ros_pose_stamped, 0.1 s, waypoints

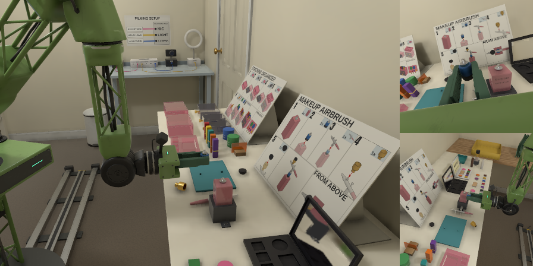R 852 63 143, 90 43 0, 43 -90 0, 22. Base. Camera 1017 -664 515, -24 90 -37, 97 25 0
pose: {position: {x: 0.8516, y: 0.0634, z: 0.1433}, orientation: {x: -0.690, y: -0.156, z: -0.690, w: 0.156}}
gripper: {position: 0.0224}
base: {forward: 0.0000, left: 0.0000, turn_left: 0.000}

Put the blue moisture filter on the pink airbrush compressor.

pose: {position: {x: 0.8888, y: 0.0340, z: 0.1438}, orientation: {x: -0.689, y: -0.158, z: -0.690, w: 0.156}}
gripper: {position: 0.0000}
base: {forward: 0.0002, left: -0.0005, turn_left: 0.000}
